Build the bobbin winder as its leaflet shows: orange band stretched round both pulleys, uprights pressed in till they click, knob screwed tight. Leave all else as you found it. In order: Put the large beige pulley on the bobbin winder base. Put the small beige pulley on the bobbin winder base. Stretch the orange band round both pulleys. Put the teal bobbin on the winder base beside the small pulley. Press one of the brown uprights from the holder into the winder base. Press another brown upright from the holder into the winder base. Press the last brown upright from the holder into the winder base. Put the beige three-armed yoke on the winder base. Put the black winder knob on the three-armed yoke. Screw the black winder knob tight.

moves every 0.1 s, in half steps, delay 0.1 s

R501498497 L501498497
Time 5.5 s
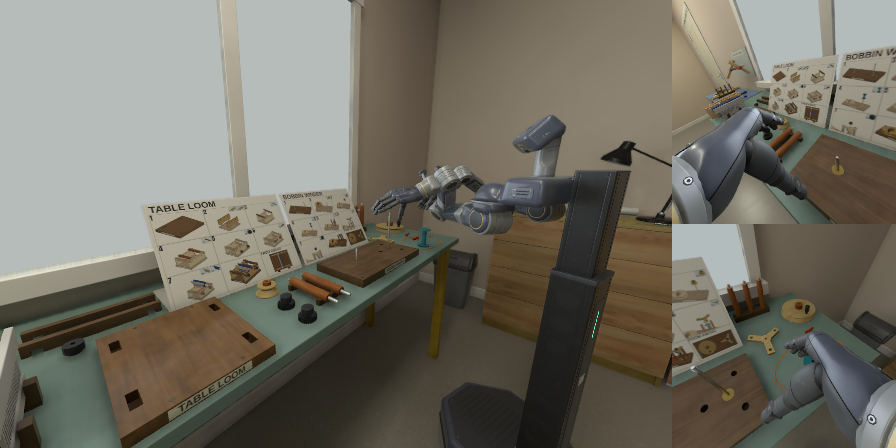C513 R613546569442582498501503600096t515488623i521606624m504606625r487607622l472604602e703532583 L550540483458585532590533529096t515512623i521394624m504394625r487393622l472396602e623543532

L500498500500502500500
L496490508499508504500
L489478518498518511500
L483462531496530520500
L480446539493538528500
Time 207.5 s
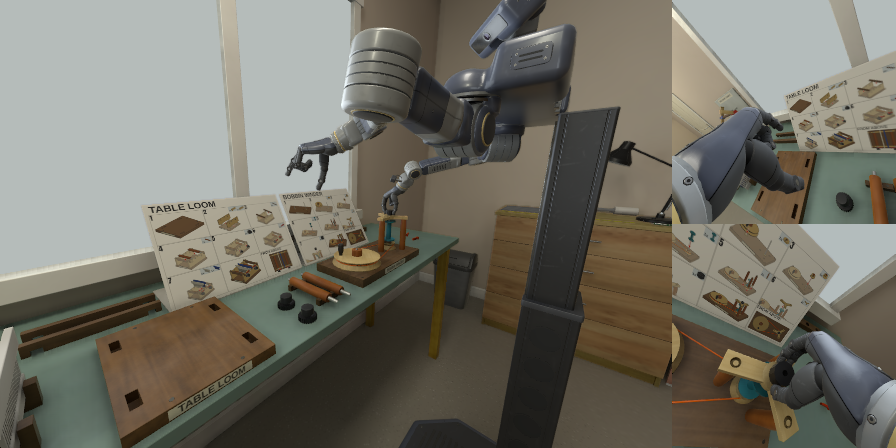C513 R569552563500600499446501584032t515522624i524569625m507569625r490541557l478541552e663482543 L478507431462591516591540488057t515502624i515404625m506456574r490460566l478461560e518472340

R501498496501608497500e393526516
R501498496502612499500
R501498496501612497500e394530499
R501498496499610498500e396520492
R501498496499602498500e408494490
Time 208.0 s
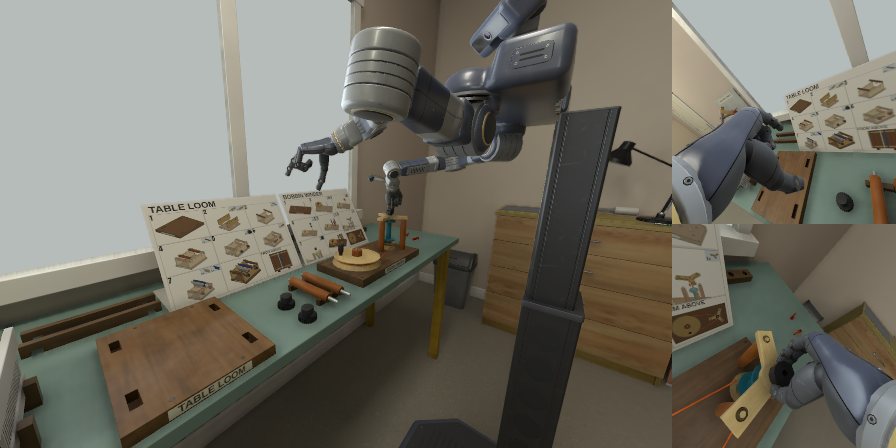C513 R569552563499600499545501590033t515522624i524569625m507569625r490542556l478542551e637490546 L478506431462591516591540488057t515502624i515404625m506456574r490460566l478461560e518471340

R501498496499584498500e425468490
R501498496499562498500e440464491
R499498496499538498500
R499498496500518500500e477492495
R501498496500506500500
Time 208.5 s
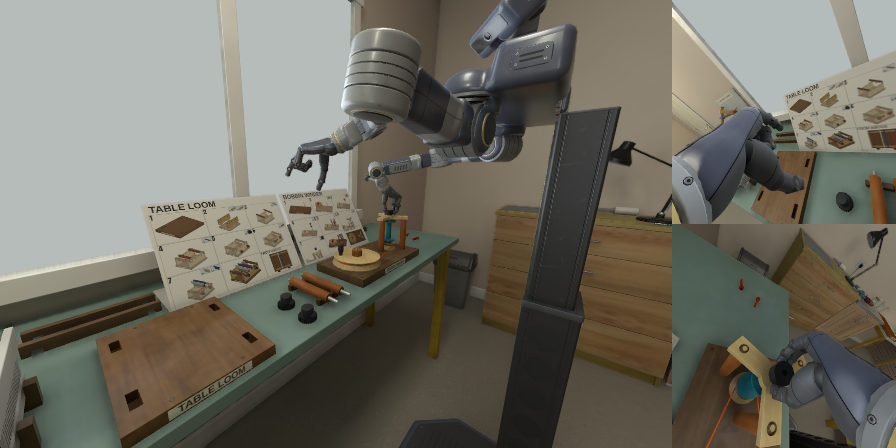C513 R569552562500600499588501548032t516522624i524569625m507569625r490542556l478542551e621485544 L478507431462591516591540488057t515502624i515404625m506456574r490460566l478461560e518472340

hold
R499498496500500500500
hold
Rt500509498i499494499m499494498
Rt500501500i500499500m500499500
R499498498500500500500t500499500i500501500m500501500
R499498498500502500500t500497500i500503500m501502500
R499498498500500500500t500496500i500503500m500503500
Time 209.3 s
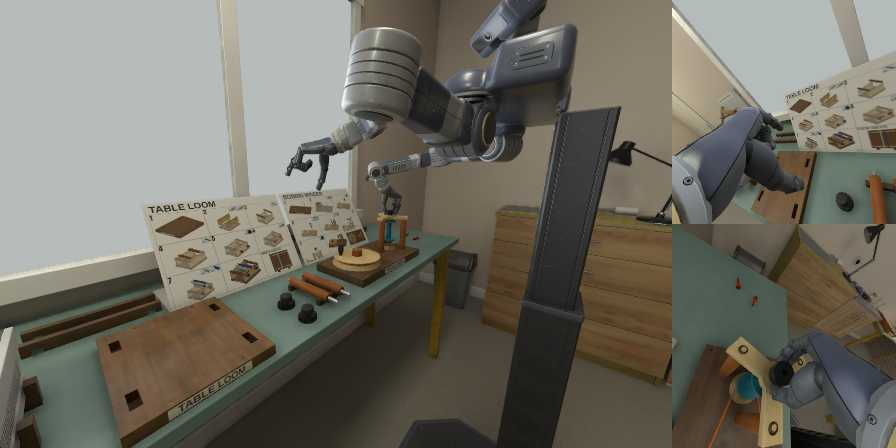C513 R569552562500600500589501546034t516521624i524570626m506570626r490542556l478542551e620484543 L478507431462591516591540488057t515502624i515404625m506456574r490460566l478461560e518472340

R501498497500490500500t500495500i500505500m500506500r500499502l500499501
R502498499500472500500t500498500i499505499m500506499r500500504l501498503
R504498501500452500500m500504499r500499503l501498506
R504500501500430500500t499500500i500501500m500500499r500499506l500500504e544476510
R504500499500408500500l500500502
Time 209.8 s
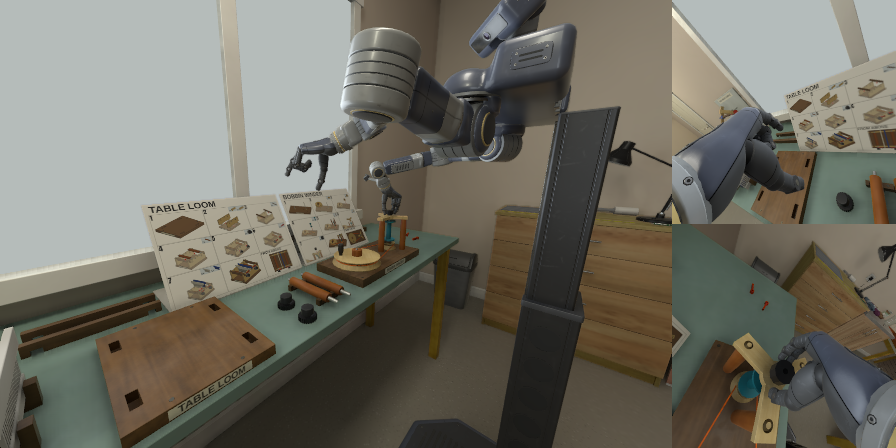C513 R568552562500600499577501563046t516517624i524577625m507578625r490541560l479540554e623483544 L478507431462591516591540488057t515502624i515404625m506456574r490460566l478461560e518472340

R504498499500394500500r500499504l500500502e575462510
R504498499500392500500i500499500r500500502
R504498499500392500500r500500502e595470499
R502500499498390501500l501500502e599472491
R502500499498394501500e590476486
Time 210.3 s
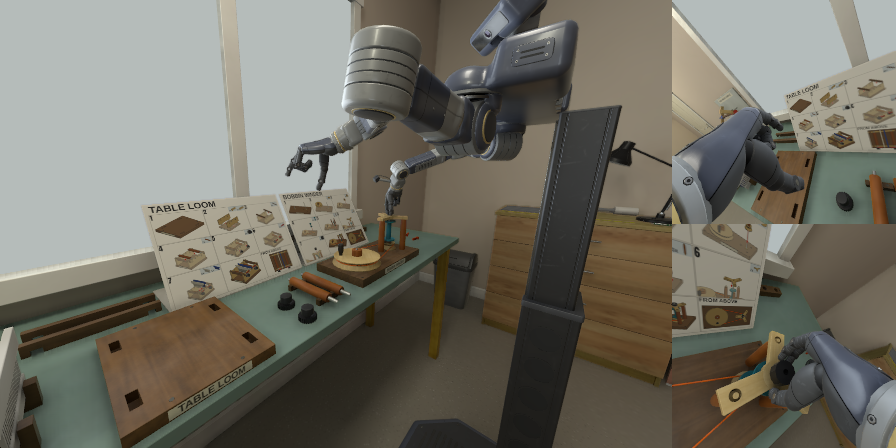C513 R569552562501600499501501600046t515516624i524577625m507577625r490540565l478540558e645474546 L478507431462591516591540488057t515502624i515404625m506456574r490460566l478461560e518471340

R502498499499406503500e566474483
R502498499499414503500l500499501e539460484
R501498502501428502500
R501496504501444502500e517492494
R501496504501452502500
